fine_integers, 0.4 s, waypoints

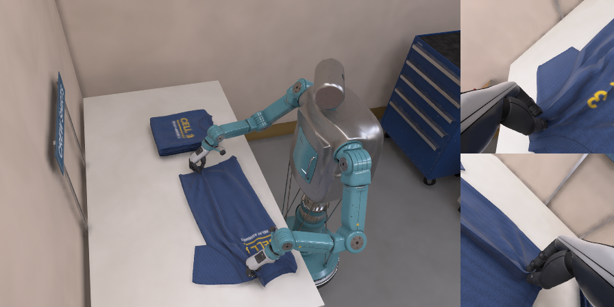R 580 -214 842, -1 4 -100, 99 13 0, 0, tips 14 34 125, 25 45 124, 4 50 125. L 478 382 842, 0 -3 -100, -99 -17 1, 0, tips 14 -34 125, 19 -49 125, 4 -49 126. Base. Camera 825 1092 2258, -21 -68 -70, -96 26 4
58000,-21373,84169,-20502,-23438,-365,0,1396,3364,12541,2503,4492,12388,368,4999,12539,47764,38188,84176,23792,-20116,292,0,1363,-3445,12533,1949,-4896,12509,350,-4933,12558,0,0,0

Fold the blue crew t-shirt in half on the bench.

56168,-21574,86060,-20311,-23220,-720,0,1708,5757,11667,1996,3600,11983,470,4390,12231,46338,38020,86138,23469,-19991,807,0,1751,-5831,11698,1972,-3523,11948,448,-4210,12185,3,2,0
